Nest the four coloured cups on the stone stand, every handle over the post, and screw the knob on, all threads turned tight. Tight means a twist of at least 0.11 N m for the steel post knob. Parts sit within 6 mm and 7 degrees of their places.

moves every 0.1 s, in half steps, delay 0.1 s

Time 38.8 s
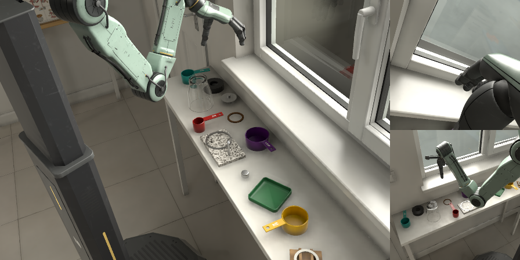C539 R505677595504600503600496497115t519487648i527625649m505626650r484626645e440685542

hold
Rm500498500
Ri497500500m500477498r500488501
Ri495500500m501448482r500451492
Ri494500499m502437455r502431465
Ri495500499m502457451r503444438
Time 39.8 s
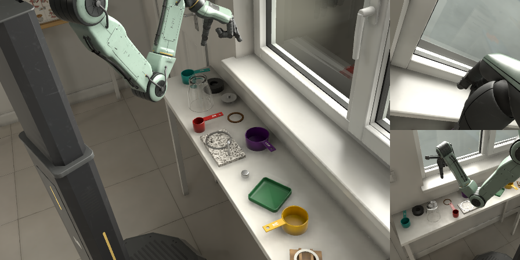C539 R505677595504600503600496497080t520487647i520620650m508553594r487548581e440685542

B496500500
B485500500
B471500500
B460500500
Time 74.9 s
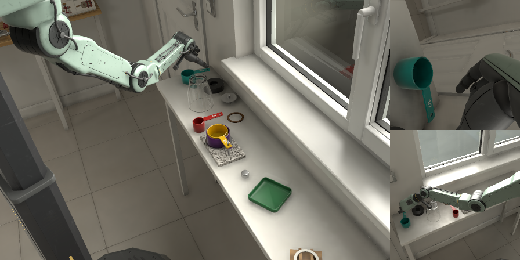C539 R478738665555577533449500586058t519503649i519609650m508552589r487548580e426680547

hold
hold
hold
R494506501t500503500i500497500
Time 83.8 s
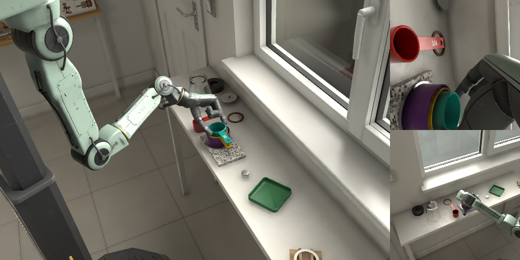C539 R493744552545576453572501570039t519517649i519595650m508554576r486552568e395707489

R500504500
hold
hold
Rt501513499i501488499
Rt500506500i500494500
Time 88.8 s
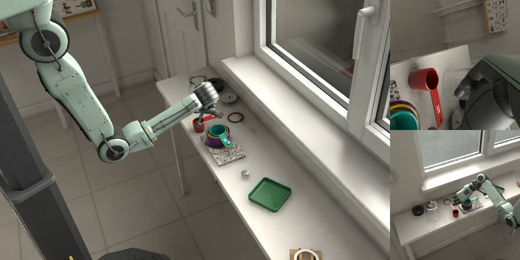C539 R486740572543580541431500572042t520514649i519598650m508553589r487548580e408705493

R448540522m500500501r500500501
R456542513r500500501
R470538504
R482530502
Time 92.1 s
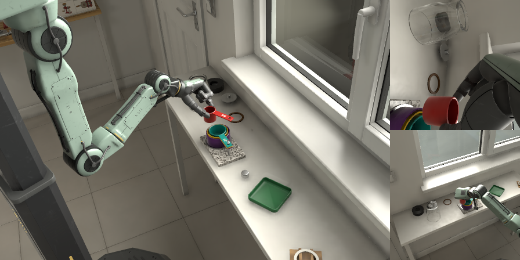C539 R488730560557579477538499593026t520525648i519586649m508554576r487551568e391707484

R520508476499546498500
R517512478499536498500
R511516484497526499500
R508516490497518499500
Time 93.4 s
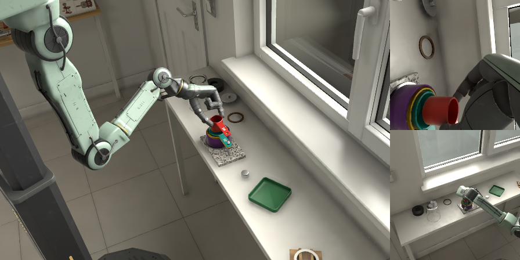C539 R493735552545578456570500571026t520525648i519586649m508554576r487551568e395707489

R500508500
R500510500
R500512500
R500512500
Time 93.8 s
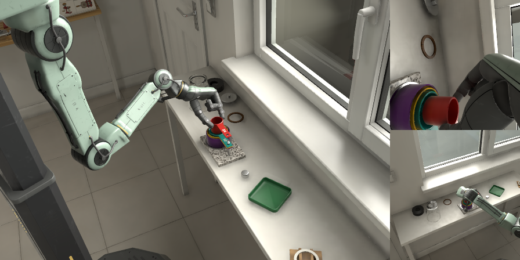C539 R493737552545578456570500571026t520525648i519586649m508554576r487551568e395707488

R500510500
R500510500
R500510500
R500510500
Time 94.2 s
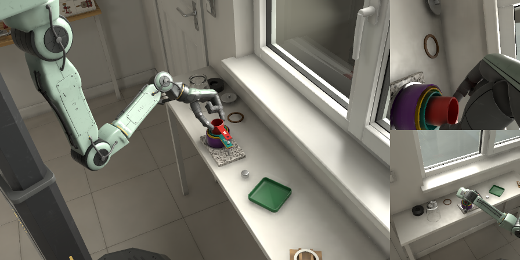C539 R493739552545578456570500571026t520525648i519586649m508554576r487551568e395707488

R500512500
R500512500
R500510500
R499508498
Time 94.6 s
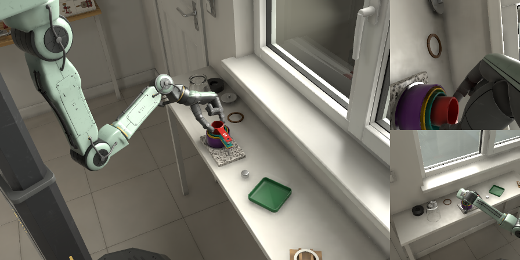C539 R493742552545578456570500571026t520525648i519586649m508554576r486551568e395707488

R499504498502496499500
R499502498502498499500
R500502500500506500500
R501502502500508500500
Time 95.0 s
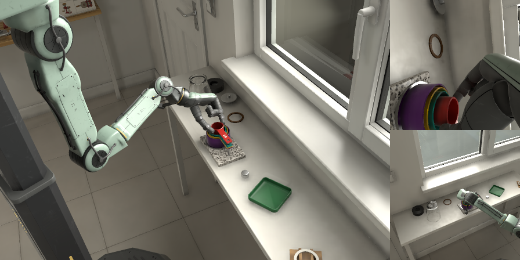C539 R493743552545578456571499571026t519525648i519586649m508554576r487551568e394707487

R500502504500504500500
R498504504500500500500
R498502501500492500500
R497502499
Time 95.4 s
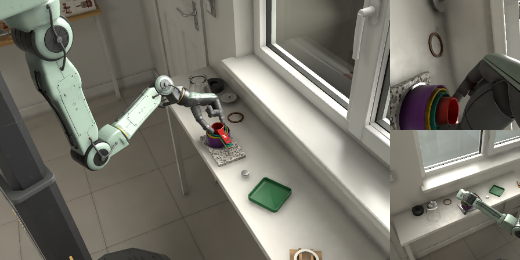C539 R493743552545578457570499571026t519525648i519586649m508554576r487551568e394707487

R500502500
R502502499500502500500
hold
R500500500
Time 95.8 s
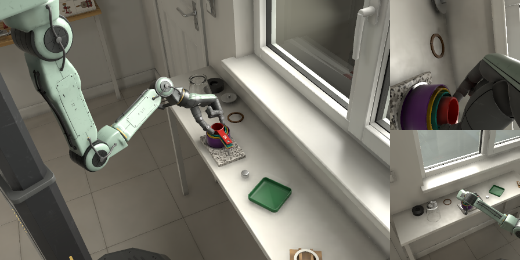C539 R493744552545578457570499572026t519525648i519586649m508554576r487551568e394707487

R500500500
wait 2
Rt500510498i501490498
Rt500501500i500499500
Rt500499500i500501500
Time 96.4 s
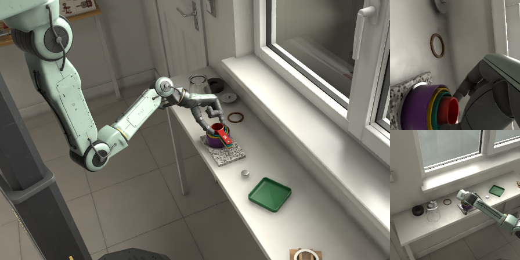C539 R493744552545578457570499572026t519524648i519586649m508554576r487551568e394707487

hold
Ri500501500
Rt500499500
Rt500496500i500503500
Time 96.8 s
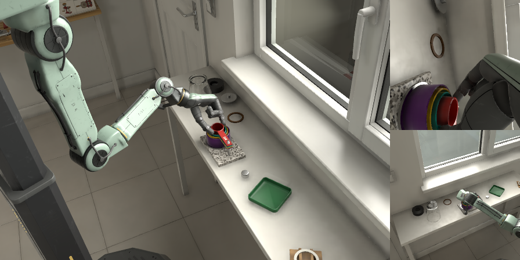C539 R493744552545578457570499572029t519523648i519589650m508554576r487551568e394707487

Ri500504500
Ri500502500m500499503r500499503
Ri500501500m500500507r500499506
Rm500500507r500499506
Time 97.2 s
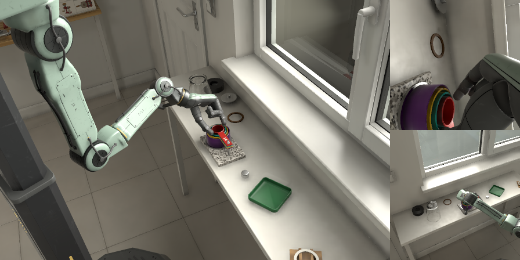C539 R493744552545578457570499572034t519519648i519592650m508553578r487550570e394707487

Rm500500507r500499507
Ri500501500m500499506r500499506
Rm500499505
R500498500
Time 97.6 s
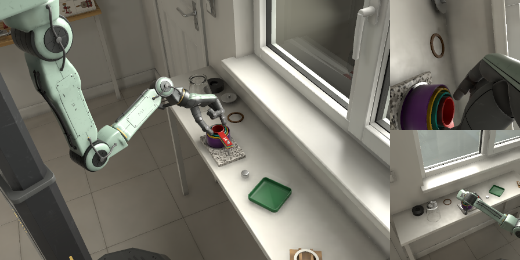C539 R493744552545578457570499572034t519519648i519593650m508552587r487549579e394707487

R500494500
R502490496501502502500
R505486490
R510486475505504504500
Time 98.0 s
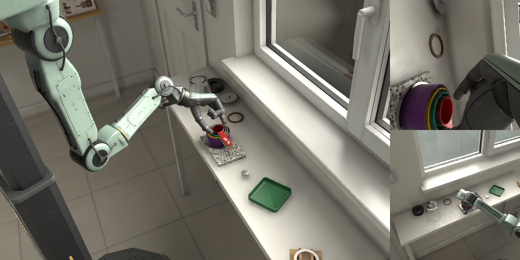C539 R494742552545578457570499571034t519519648i519593650m508552589r487549579e394707487

R519486455511508510500
R530488437516512514500
R535492422518514517500
R536496417520516518500
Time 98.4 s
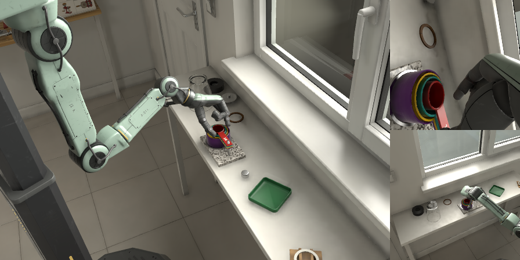C539 R498740541535586462575499566034t519519648i519593650m508552589r487549579e393707486

R537502419522516517500
R533508421522514517500
R531512420522514517500
R530518418524516516500
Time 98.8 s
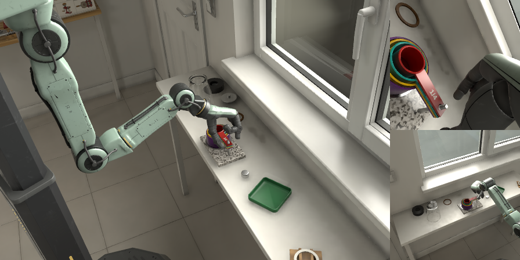C539 R505741523518595475582499557034t519519648i519593650m508552589r487549579e395707486

R528522419525516518500
R522524428524512516500
R517522440521510511500
R509518454514508508500
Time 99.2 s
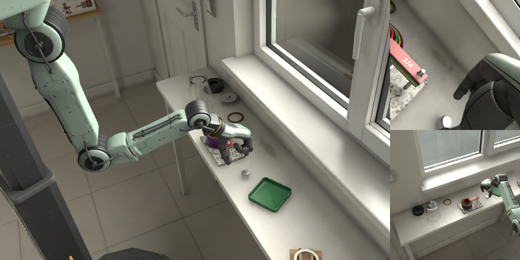C539 R510746507504600493588500548034t519519648i519593650m508552589r487549579e400707486

R504512469509506506500
R502508485505504504500
R502504492504502502500
hold
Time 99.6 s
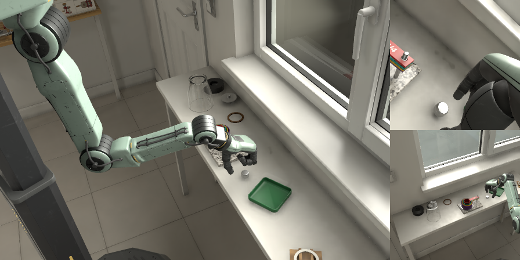C539 R511749501500600500589500545034t519519648i519593650m508552589r487549579e402706485

hold
hold
R503506505t500503500i500497500
R509512506t500505500i500496500
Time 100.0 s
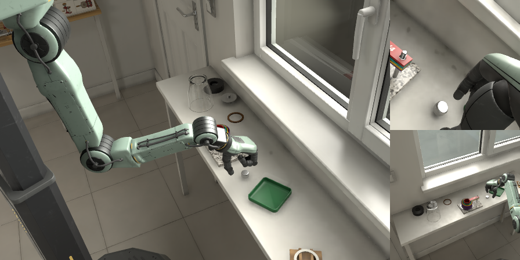C539 R511749501500600500589500545034t519519648i519593650m508552589r487549579e402706485

R513520510499500498500i500496500
R516530514t501504500i501496500
R513534513t501500500i500499500
R508532509t500501500i500498500
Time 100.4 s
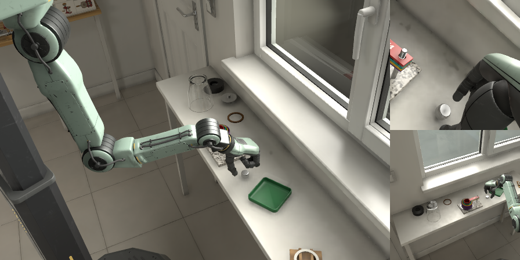C539 R514755504500600500589500545026t519525649i520588650m508552589r487549579e404706486

R503526505t501507499i501492499m500500498r500500498
R500518504t500501500i500499500m500501500r500500501
R499510503t500498500i500502500r500500501
Ri499504501
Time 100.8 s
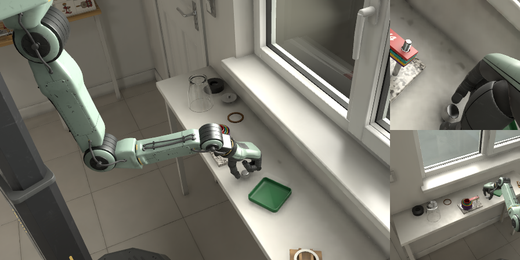C539 R515760505500600500589500545022t520527648i520585649m508552588r487549579e404706486

R500502500m500500501
hold
hold
hold
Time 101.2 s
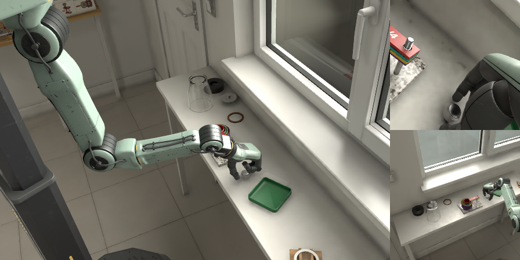C539 R515760505500600500589500545027t520524648i520588650m508553589r487549580e404706486

R501498497t500503501i500495500
Rt500507501i501492500
Rt500510500i501490500
Rt500506500
Rt500505500i501494500
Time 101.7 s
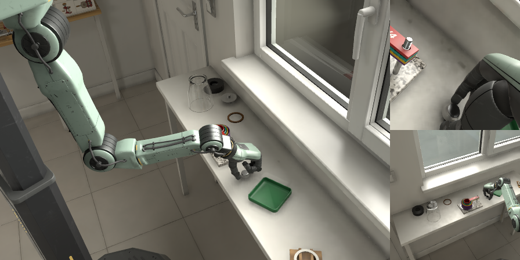C539 R515760505500600500589500545014t520532649i520579650m508553590r487549580e404706486

Rt500500499i500498500
R500498500t500507498i501492498m500500499r500500499
R500496500t501514496i502486496m500499496r500500496
R499488503t501517496i502484495
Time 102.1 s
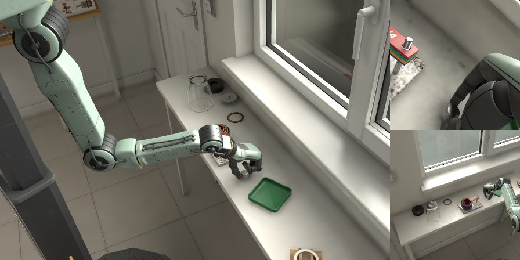C539 R515760505500600500589500545012t519534648i521576650m508553589r487549579e404706486

R496476505t502516496m500500496r500500496
R489458516t503517496i503484495m500500496r500500497
R482442528t503515496m500500496r500500497
R474432542i502486495m500500496r500501497
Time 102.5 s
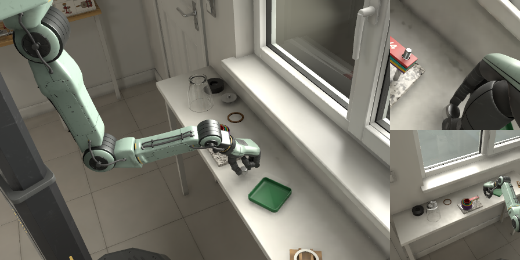C539 R513753507501600500590500545010t518535648i521575650m508552583r487549574e402706486

R469430549t503514497i501486496m500500496r500501497
R470438547t503513497i501487496m500500496r500501497
R475450539t503514496m500500497r500501497
R482466528t503513496m500501498r500501497
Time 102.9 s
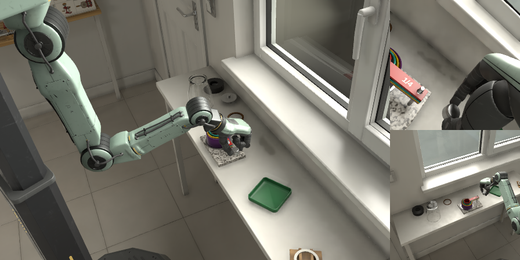C539 R507738517501600499590499545010t519535649i521575650m508552578r487550570e400707487

R490476518t503513497m500501498r500501498
R495486510m500501499r500501499
R497492507t503514497
hold
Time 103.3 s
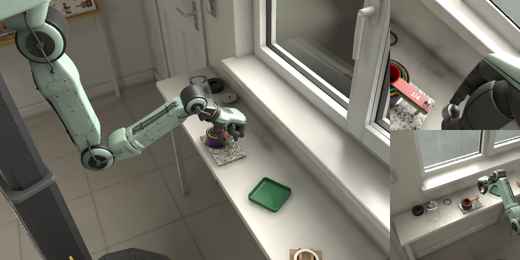C539 R505734521500600500590500545011t519535649i521575650m508553576r487551567e400707487

hold
hold
R500502507t502512497i502488497
R497504518
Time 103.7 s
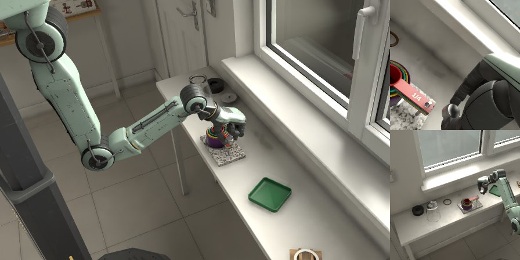C539 R504734521500600500589500545011t520535649i521576650m508554576r487551567e401707487

R494508529
R494512536
R496510531501500502500t502511497i501489497
R498506520
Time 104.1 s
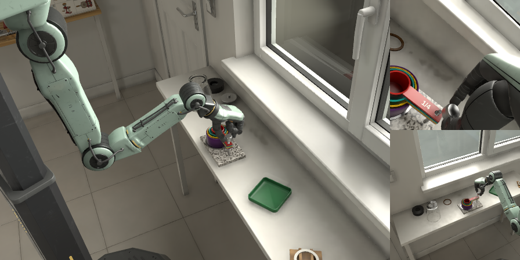C539 R503736528500600500589500545011t520535649i521576650m508554576r487551567e401707488

R499504510t502510498
R499504503
R498502501
hold
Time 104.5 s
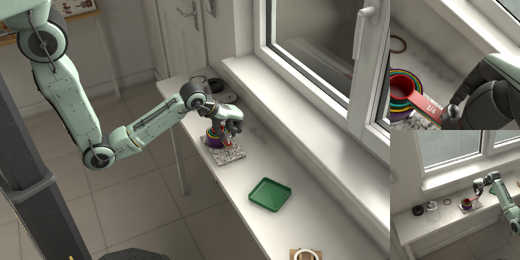C539 R503737530499600500589500545011t520534649i521576650m508554576r487551567e401707488

hold
Ri502490497
Ri501490497
R502500499
R502502499499500498500t502511497
